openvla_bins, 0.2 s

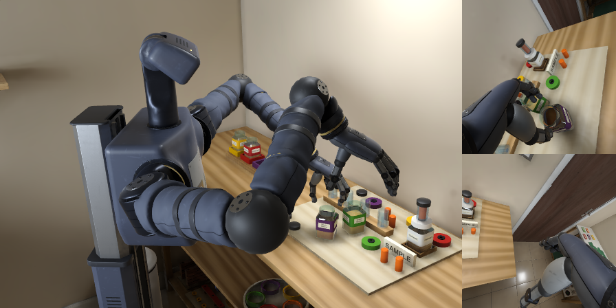R 263 64 1021, 5 92 39, 99 0 -13, 96, tips 15 -12 123, 21 106 124, 4 106 125, -13 107 122, -28 104 102. L 289 137 1505, 5 92 39, -96 -6 26, 60, tips 15 -9 124, 24 -85 125, 6 -84 125, -10 -40 66, -21 -39 60. Base. Camera 857, -5 -92 -39

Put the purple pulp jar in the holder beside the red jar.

128 128 128 128 128 128 255 128 128 128 128 128 128 128 128 128 128 128 128 128 128 128 128 135 131 128 128 128 134 128 126 128 128 131 128 128 130 128 128 128 128 128 128 128 128 128 128
